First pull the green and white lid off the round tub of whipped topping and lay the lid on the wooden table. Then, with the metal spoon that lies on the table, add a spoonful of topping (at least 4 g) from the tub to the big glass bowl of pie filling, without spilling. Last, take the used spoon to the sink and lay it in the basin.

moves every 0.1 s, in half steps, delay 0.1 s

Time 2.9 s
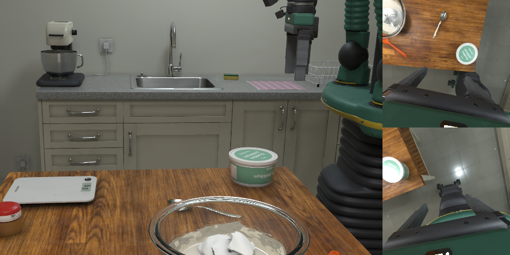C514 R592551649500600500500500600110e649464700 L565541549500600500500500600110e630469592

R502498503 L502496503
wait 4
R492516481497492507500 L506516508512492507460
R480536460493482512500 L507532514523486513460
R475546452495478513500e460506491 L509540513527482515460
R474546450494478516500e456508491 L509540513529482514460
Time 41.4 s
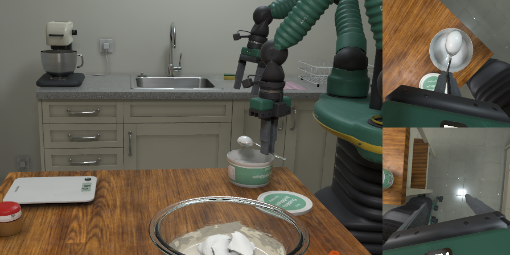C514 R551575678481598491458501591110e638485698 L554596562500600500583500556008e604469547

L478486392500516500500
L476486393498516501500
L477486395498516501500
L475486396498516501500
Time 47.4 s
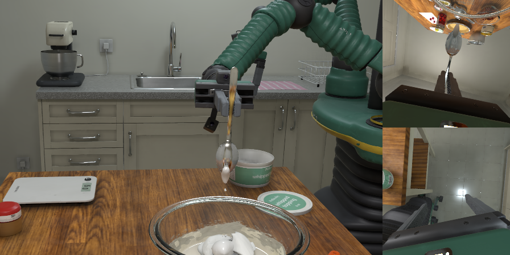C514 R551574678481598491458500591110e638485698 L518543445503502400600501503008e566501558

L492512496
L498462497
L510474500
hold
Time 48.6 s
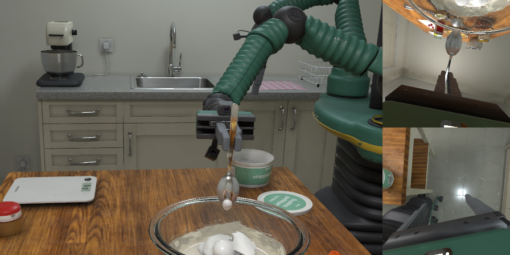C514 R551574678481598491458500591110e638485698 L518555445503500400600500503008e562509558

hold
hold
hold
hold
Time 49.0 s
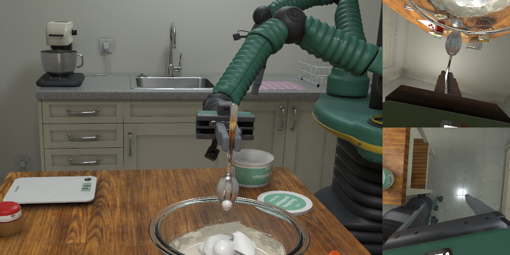C514 R551575678481598491458500591110e638485698 L518555445503500400600500503008e562509558

hold
hold
hold
hold
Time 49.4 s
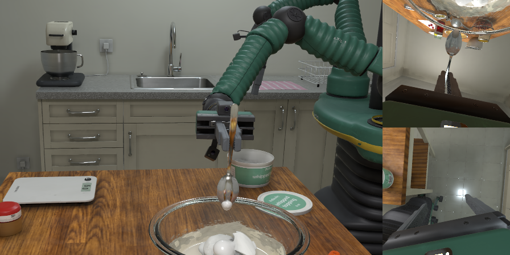C514 R551575678481598491458500591110e638485698 L518555445503500400600500503008e562509558

hold
hold
hold
hold
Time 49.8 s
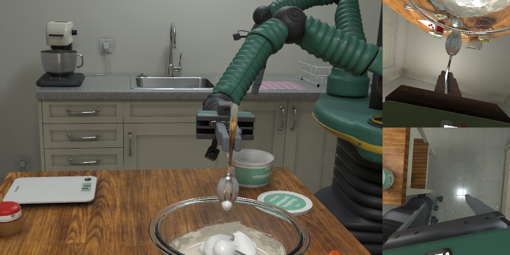C514 R551575678481598491458500591110e638485698 L518555445503500400600500503008e562509558

hold
hold
hold
hold
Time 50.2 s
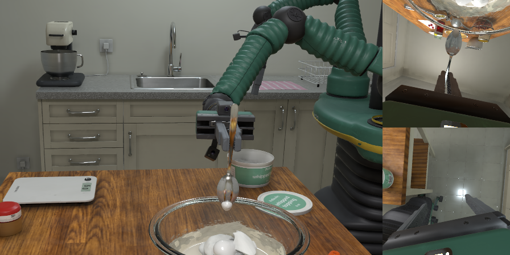C514 R551575678481598491458500591110e638485698 L518555445503500400600500503008e562509558

L502444499
L503392501
L506368501
L506400501
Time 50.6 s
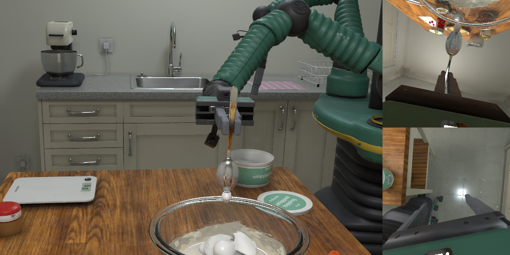C514 R551575678481598491458500591110e638485698 L518544445503500400600500503008e566502558

L502562499
L499694498
L497554495
L499358496
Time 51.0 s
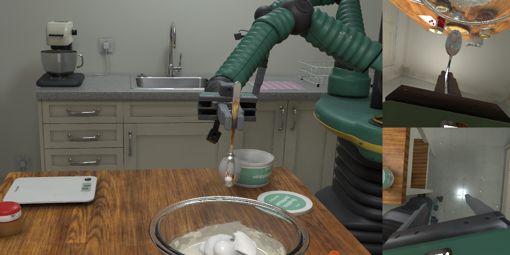C514 R552574678481598491458500591110e638485698 L519552446503499400600501503008e563508559

L512452499e519462492
L518654502e447600493
L504642499
L492512496
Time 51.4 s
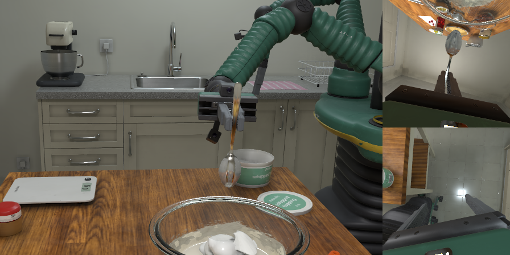C514 R553574678481598491458500591110e638485698 L520552446503500400600501503008e563508558

L499456498
hold
L512488499
L502496499
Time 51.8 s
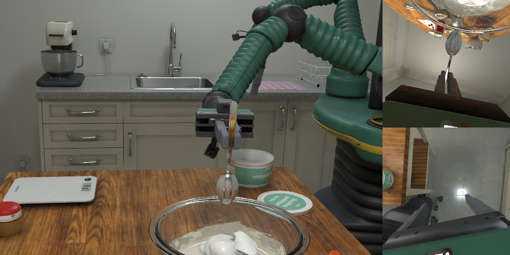C514 R551575678481598491458500591110e638485698 L519553446503500400600500503008e563508558

hold
hold
hold
hold
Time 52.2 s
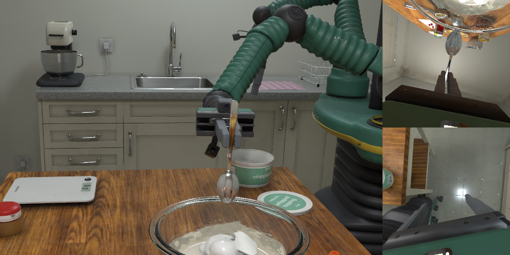C514 R551575678481598491458500591110e638485698 L518553446503500400600500503008e563508558

hold
hold
hold
hold
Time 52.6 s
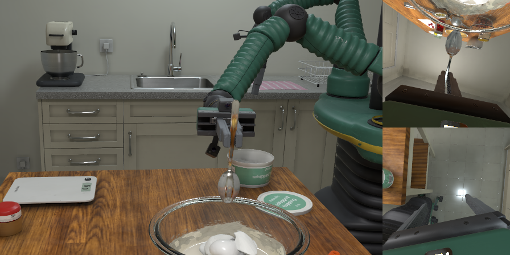C514 R551574678481598491458500591110e638485698 L519553446503500400600500503008e563508558

hold
hold
hold
hold
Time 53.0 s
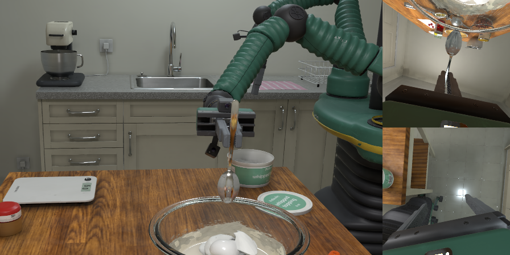C514 R551574678481598491458500591110e638485698 L519553446503500400600500503008e563508558

hold
hold
hold
hold
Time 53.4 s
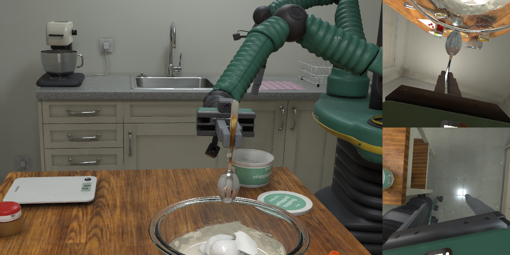C514 R551575678481598491458500591110e638485698 L519553446503500400600500503008e563508558

hold
hold
hold
hold
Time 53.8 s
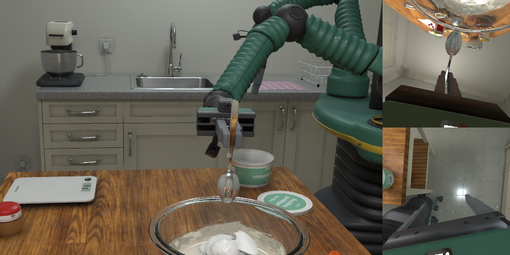C514 R551575678481598491458500591110e638485698 L519553446503500400600500503008e563508558

hold
hold
hold
hold
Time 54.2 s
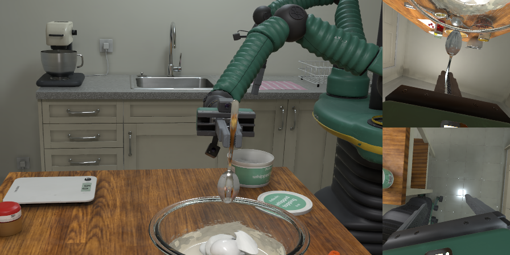C514 R551575678481598491458500591110e638485698 L519553446503500400600500503008e563508558

hold
L504504517514500500500
L505510533532500500500
L506512542539500500500
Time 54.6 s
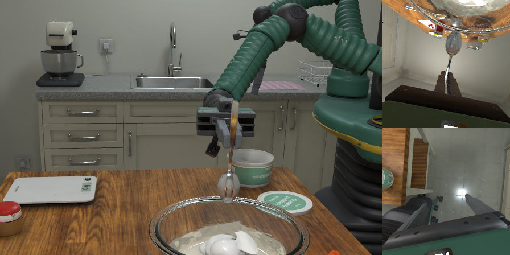C514 R551575678481598491458500591110e638485698 L519554447503504400600500503008e564506558

L508512543539500500500
L508514543539500500500
L506514542539500500500
L505514543539500500500
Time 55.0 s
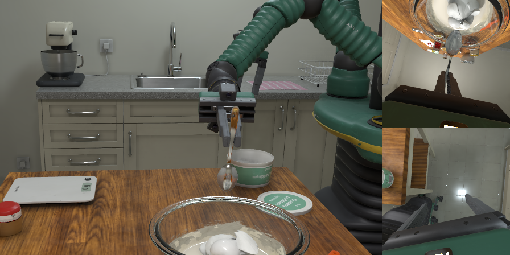C514 R551575678481598491458500591110e638485698 L520557456502531405600499502008e573492556

L506512544540500502500
L506512544540500502500
L507510546540500499500
L505510547540500499500
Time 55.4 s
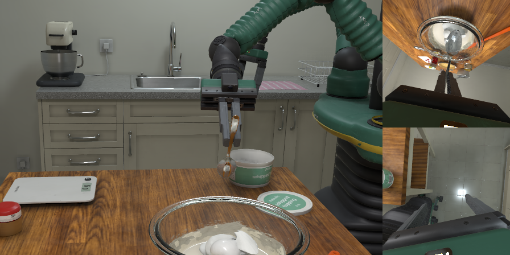C514 R551575678481598491458500591110e638485698 L520560466501556417600500502008e581483551

L506510552539500500500
L508510572537500501500
L511510594534500501500
L514508609532500500500
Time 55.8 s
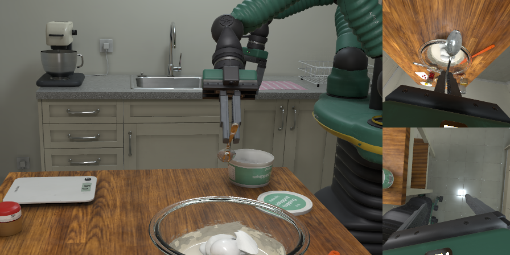C514 R551575678481598491458500591110e638485698 L521563478501576435600499501008e588478546

L514506616529500500500
L514506616529498500500
L514506616530498499500
L514506616530500499500
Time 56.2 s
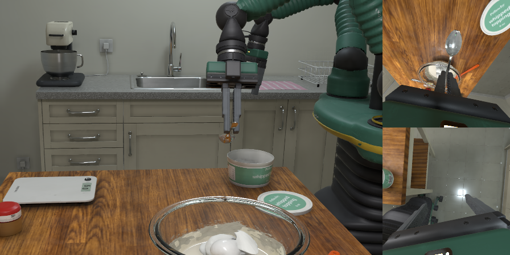C514 R551575678481598491458500591110e638485698 L523564502500588452600500501008e594474548

L514506616530500499500
L515504618530500499500
L512504618529500500500
L512504618529500500500
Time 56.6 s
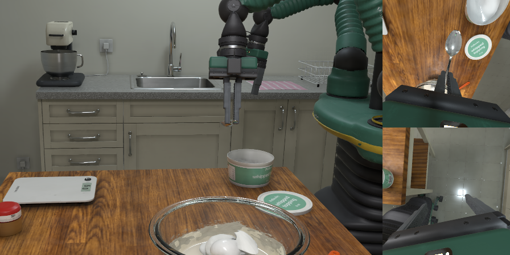C514 R551575678481598491458500591110e638485698 L526566527500596472600500500008e598472549

L514504616529500500500
L515502618530500499500
L514502609529500500500
L508500569519500499500
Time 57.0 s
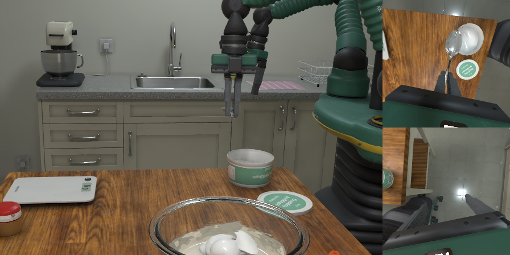C514 R551575678481598491458500591110e638485698 L528567552500600491600500500008e601471551

hold
L503500501
L502500496
hold
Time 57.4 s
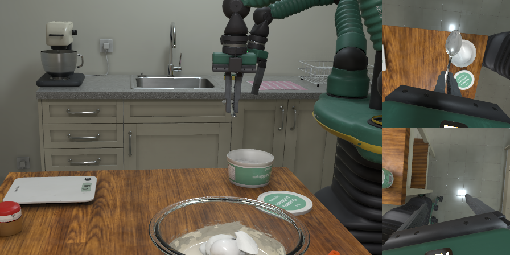C514 R551575678481598491458501591110e638485698 L529567561501600499600499500008e601471551

hold
L504496499
hold
L503496498
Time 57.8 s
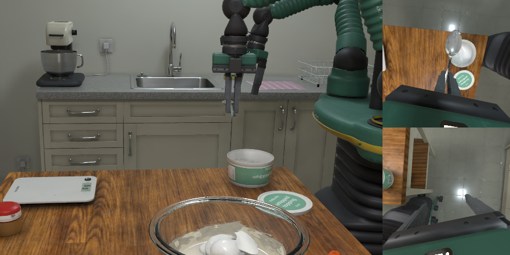C514 R551575678481598491458500591110e638485698 L529567561501600499600499500008e601471551

hold
hold
B497498500
B488492500
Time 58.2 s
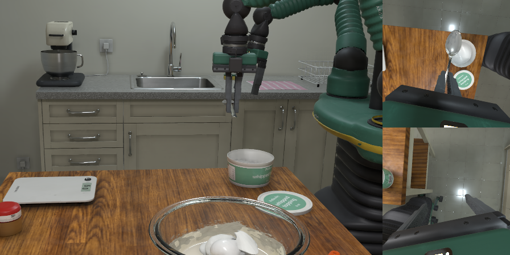C514 R551575678481598491458500591110e638485698 L529567561501600499600499500008e601471551

B476483500
B465475500
L516488513499500503500 B458469500
L512490514 B455467500
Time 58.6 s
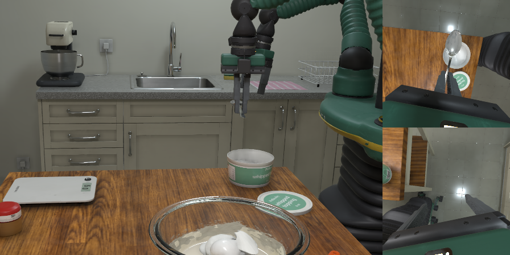C514 R560574682482598492458500591110e648485704 L537568566501600500600499500008e611471558

B456468500
B461473500
B470479500
B482488500
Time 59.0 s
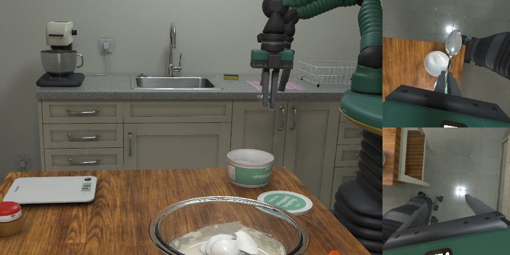C514 R580575699481598490458501591110e666485718 L558566582500600499600500500008e630471571

B494494499
B500491496
B501481492
B501468488
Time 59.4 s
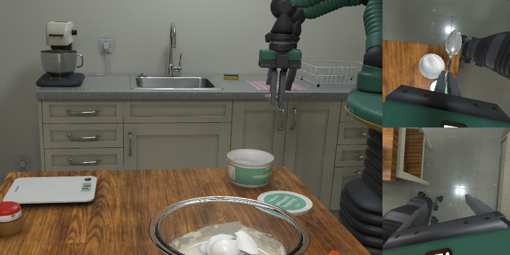C514 R585574702481598491458500591110e671485722 L562567585500600500600500499008e634471576

B501457484
B500448480
B500442477
B500438475
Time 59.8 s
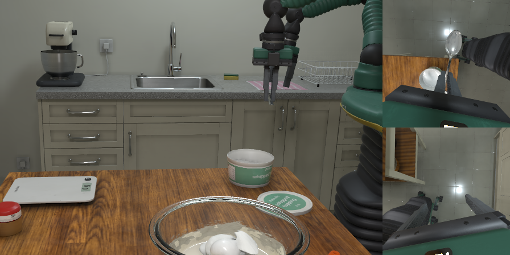C514 R588574724481598493463500593110e676486741 L560567608500600500600500494008e632471596

B500437474
B500437475
B500439476
B500443477
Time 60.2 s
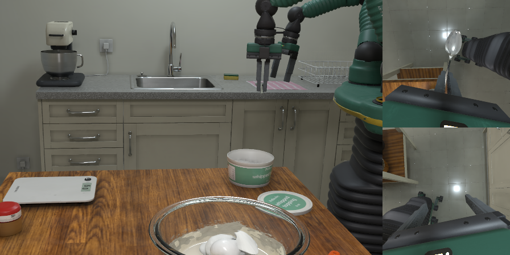C514 R597575759480598493470501595110e686485768 L560567647500600499599499487008e631471627

B500449479
B501457483
B501468487
B500479492
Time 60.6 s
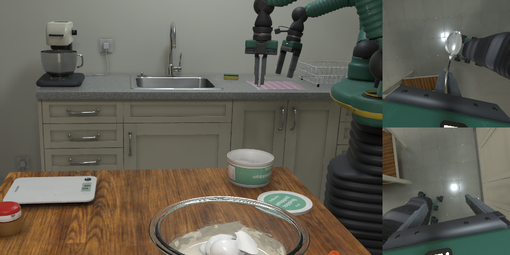C514 R607575788480598494476501597110e696485790 L563567677500600499598500481008e632471652

B500491496
B502499497
B507502495
B513502490
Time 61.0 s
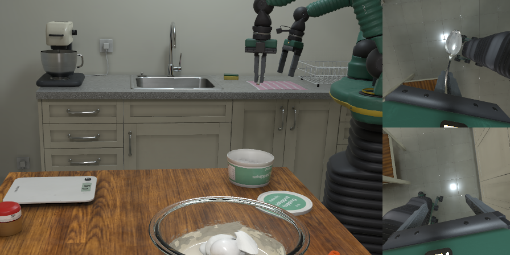C514 R610575794480598495478501598110e698485794 L564567684500600499598500479008e632470658

B518502486
B523503482
B528503477
B533504472
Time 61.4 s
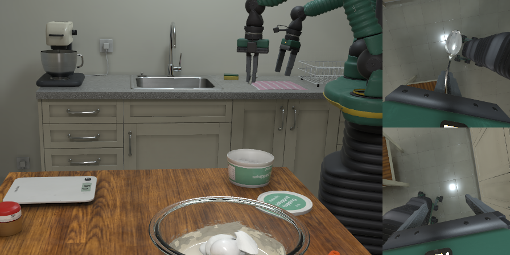C514 R606574796479598496482500598110e695485795 L556567689500600500597500475008e623471662

B538505469
B543506466
B547506462
B551506458
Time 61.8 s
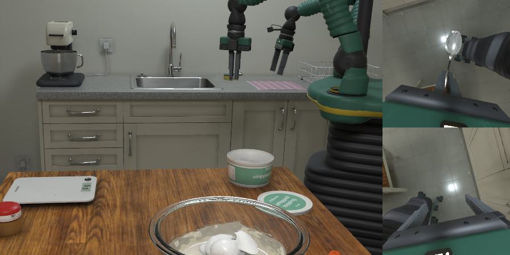C514 R600574806479598498491500600110e688485796 L540567703500600500594500466008e604471670

B555506455
B558506452
B561506450
B565506448
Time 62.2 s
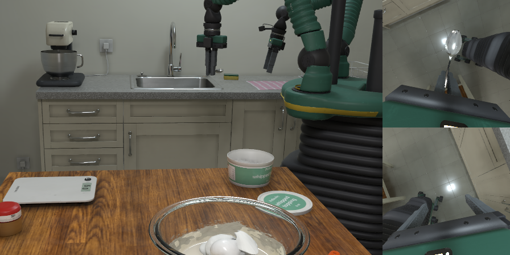C514 R592574819479598501505500600110e678485798 L519567726500600500589500454008e578471684

B567507446
B569507444
B571507442
B572507441
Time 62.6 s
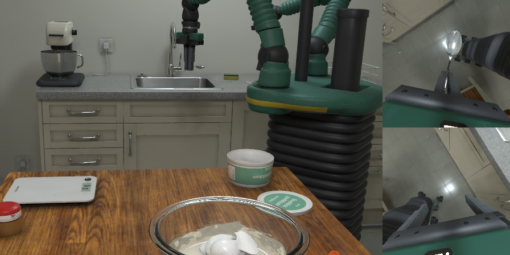C514 R585574838479598504521500598110e667485802 L497567757500600499580500440008e549471706

B573507440
B574507440
B574507440
B573507440
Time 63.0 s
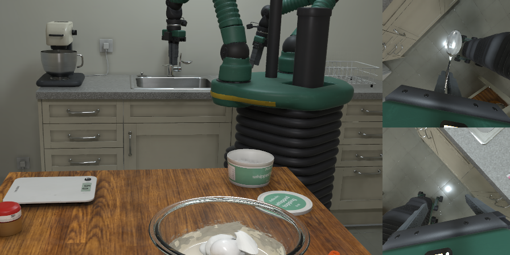C514 R581574858481598508538500592110e655485809 L480567796500600500567500426008e522471736

B572507441
B572507442
B570506443
B568506444
